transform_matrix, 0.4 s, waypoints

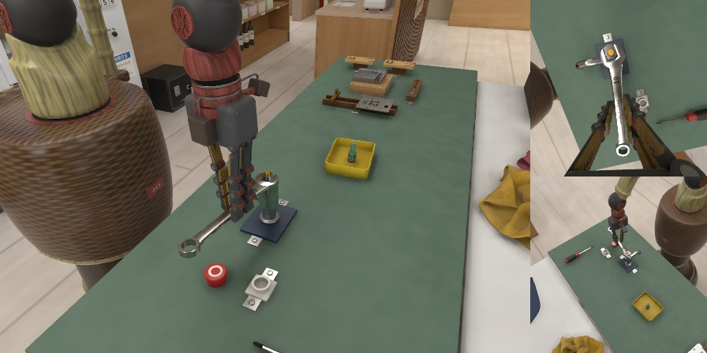R 480 -131 943, 3 -1 -100, 95 -30 3, 20. Camera 695 -522 1302, -31 76 -58, 94 35 -4
matrix: 0.300 0.953 0.030 0.480 0.954 -0.300 -0.005 -0.131 0.004 0.030 -1.000 0.943; gripper: 0.020

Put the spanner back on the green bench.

matrix: 0.224 0.975 0.003 0.485 0.975 -0.224 -0.004 -0.139 -0.003 0.004 -1.000 0.943; gripper: 0.008
